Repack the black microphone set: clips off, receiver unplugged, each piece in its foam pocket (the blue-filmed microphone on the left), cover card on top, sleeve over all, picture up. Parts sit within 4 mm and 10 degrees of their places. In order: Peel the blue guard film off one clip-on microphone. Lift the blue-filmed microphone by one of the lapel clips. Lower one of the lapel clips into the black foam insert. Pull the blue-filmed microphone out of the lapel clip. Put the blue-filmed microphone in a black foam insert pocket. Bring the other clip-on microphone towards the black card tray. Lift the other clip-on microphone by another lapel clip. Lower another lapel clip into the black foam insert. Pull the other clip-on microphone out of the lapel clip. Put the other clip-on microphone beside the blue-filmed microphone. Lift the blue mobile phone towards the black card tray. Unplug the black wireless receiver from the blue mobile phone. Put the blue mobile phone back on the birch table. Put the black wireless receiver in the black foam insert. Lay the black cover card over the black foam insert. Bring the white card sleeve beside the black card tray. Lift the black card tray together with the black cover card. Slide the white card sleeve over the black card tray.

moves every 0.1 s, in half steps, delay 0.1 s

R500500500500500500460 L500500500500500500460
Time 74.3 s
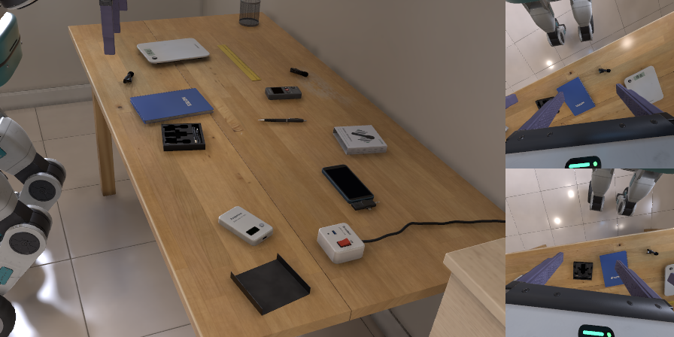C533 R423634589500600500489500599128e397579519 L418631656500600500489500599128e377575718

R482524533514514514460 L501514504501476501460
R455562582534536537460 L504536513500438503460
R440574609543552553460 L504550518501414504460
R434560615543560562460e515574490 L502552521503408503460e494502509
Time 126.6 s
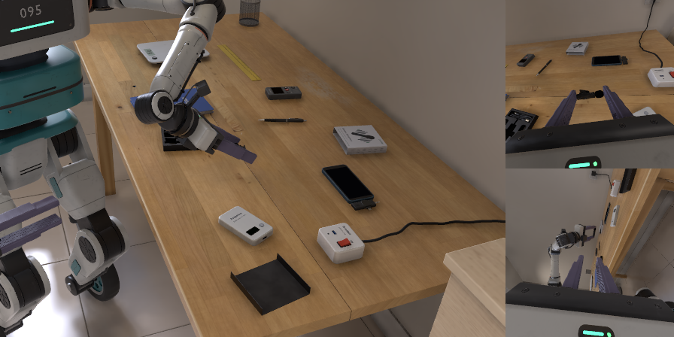C533 R422667465568500573500600500031e320629451 L508673537569559542552500415066e479601574

B502500520
B503500529
R503500500 L501500501 B504500537
B504500544
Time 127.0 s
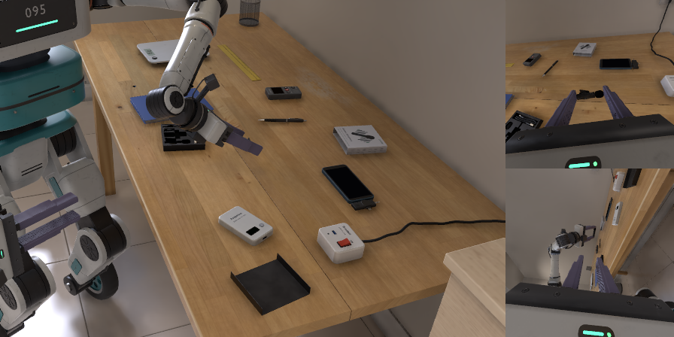C533 R433667471561500579500600500031e333630446 L512673550565559548559500420066e480601584

B505500551
B505500557
R501500501 L501502501 B506501563
L500500503 B506501568
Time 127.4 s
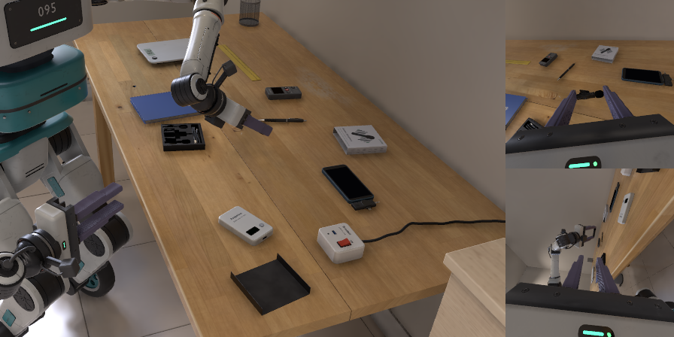C533 R453667483546500589500600500031e359630442 L516673575556559559572500431066e479601603

B507500572
B507500576
B507501578
B507501580
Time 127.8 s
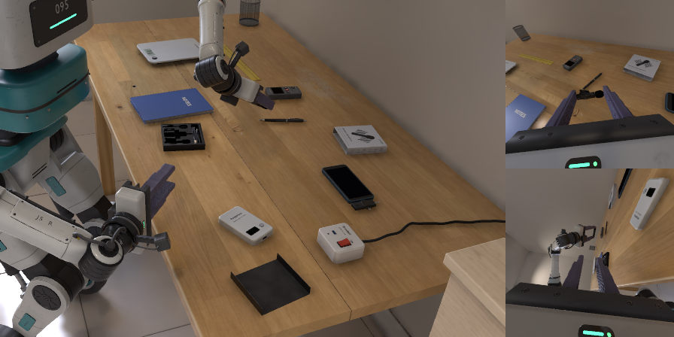C533 R475667505524500597500600500031e393630443 L515673609541559570586500450066e472601628

B508500580
R500500500500500500500 B508500580
B507501578
B507501576
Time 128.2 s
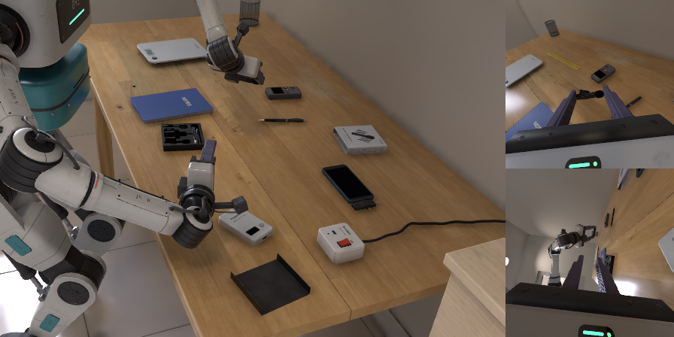C533 R490667529502500600500600500031e420630449 L507673639525559577595500470066e463601646

B507500573
B506500569
B506501564
B506501558
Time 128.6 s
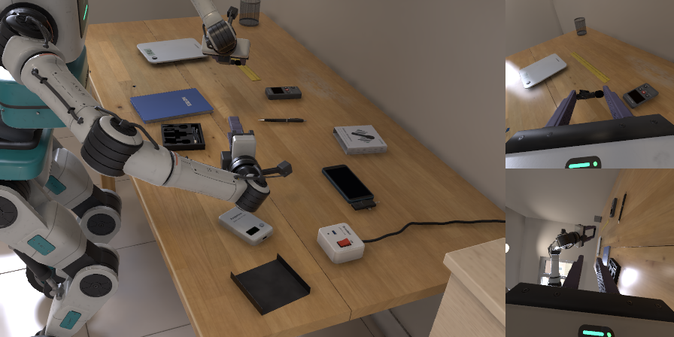C533 R501667560478500598500600500031e455630468 L490673671505559581600500494066e444601669

B505500552
L501500499 B504500545
R500500497 B503500538
B503500530
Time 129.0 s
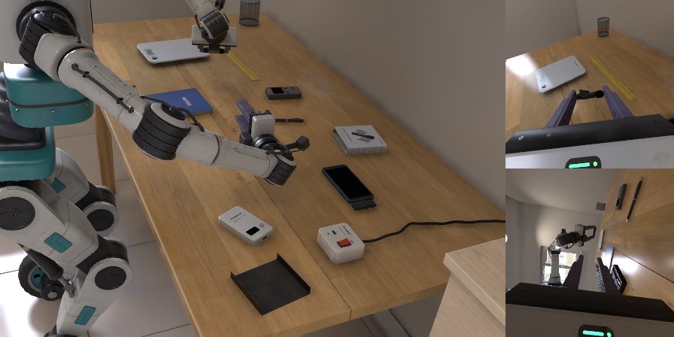C533 R503667579464500593500600500031e472630481 L477673687493559581600500508066e431601678

L500500497 B502500521
B501500512
R500500497 L501500499 B500500505
hold
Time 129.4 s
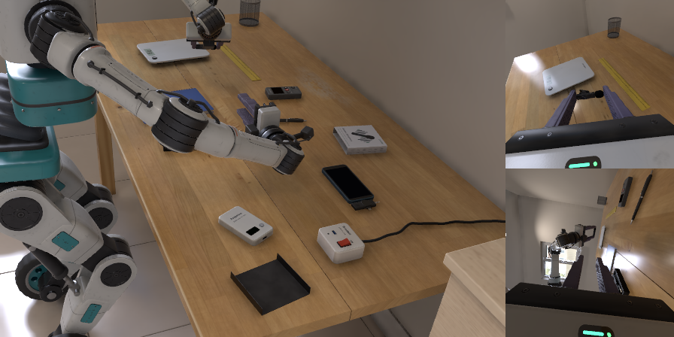C533 R504667584460500592500600500031e476630486 L473673691490559580599500513066e427601680

hold
hold
L500506503
L494536517500496500500
L486568531501494499500
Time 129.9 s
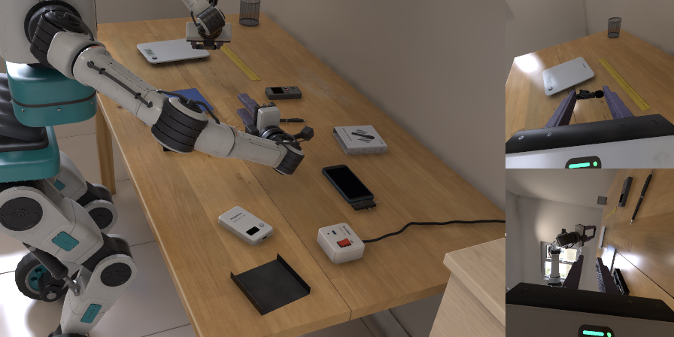C533 R504667584460500592500600500031e476630485 L473675692489559580599500513066e428603680

L487576527501496499500
L494568514
L499560504499500499500
L500554503
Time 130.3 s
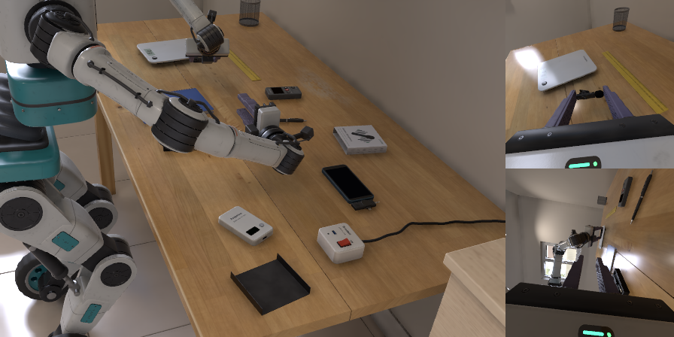C533 R504667584460500592500600500031e476630485 L471691697487558580599500516066e428613680

L500538500
L501522499500500500516
L501508499
hold
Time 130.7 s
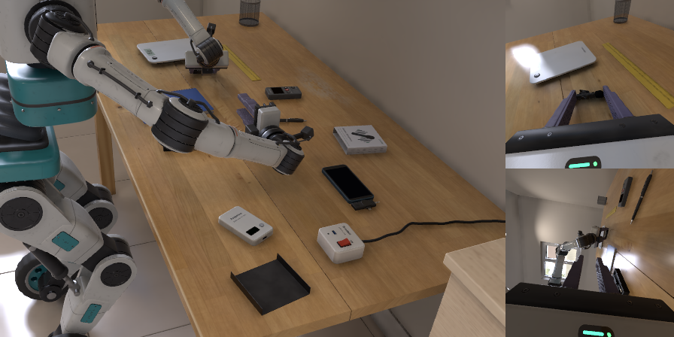C533 R504667584460500592500600500031e476630485 L471698697487558580599499516066e429616679

hold
hold
hold
hold
hold
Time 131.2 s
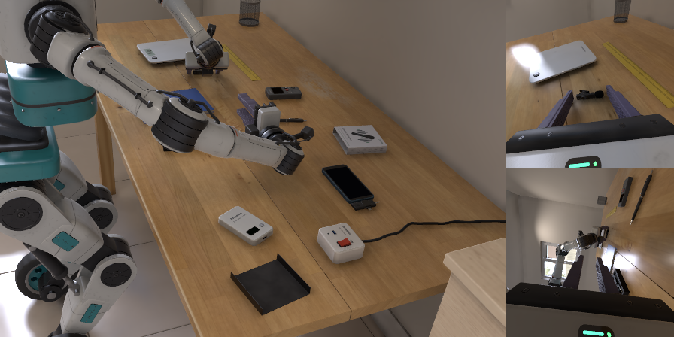C533 R504667584460500592500600500031e476630485 L471698697487558580599499516082e429616679

R494500489 L500478494
R489500477 L501454487500502500500
R487500473 L504426479499512504500
R487500476 L507412476499528513460
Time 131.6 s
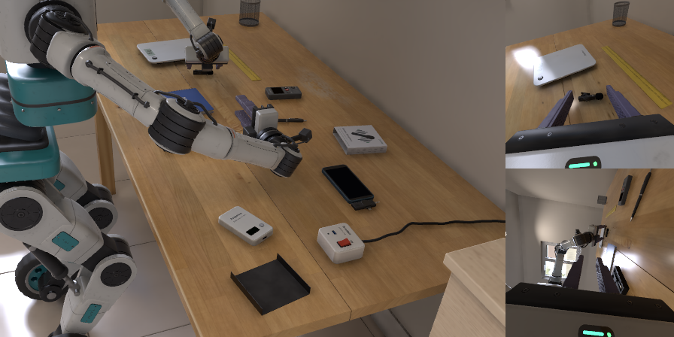C533 R502667581461500592500600500031e475629483 L471691695489559580599500514082e428613680

R487500476 L508434489497554523460e475430528
R486500475 L509470506496578533460e456434544
R486500475 L507492513495588537500
R487500476 L506500511493588538460e418468571
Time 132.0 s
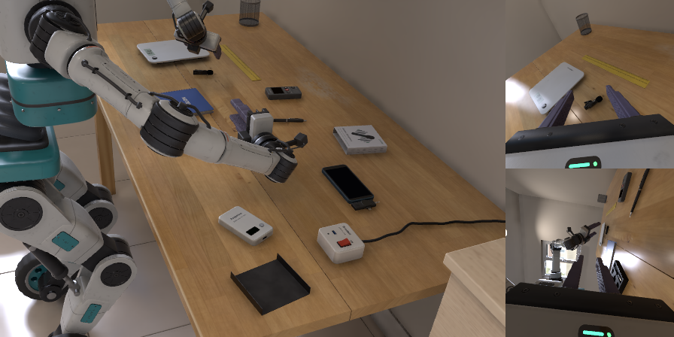C533 R499667575460500592500600500031e472628479 L473679693515561578593519467069e422599686

R487500476 L504502507493590538473e397492581
R487500476 L501502507495590537500e385494574
R487500476 L500500506495588537500
R487500476 L499500504495586537500
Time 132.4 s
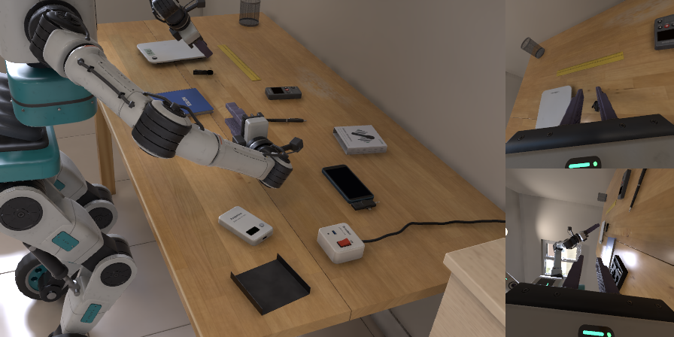C533 R496667569460500592500600500031e469626474 L473679695544575550534537414031e394593705

R489500477 L497500503496580533500
R490500482 L494502503495570528500e439480513
R491500483 L494502503496566527500
R491500483 L494500503497562525500
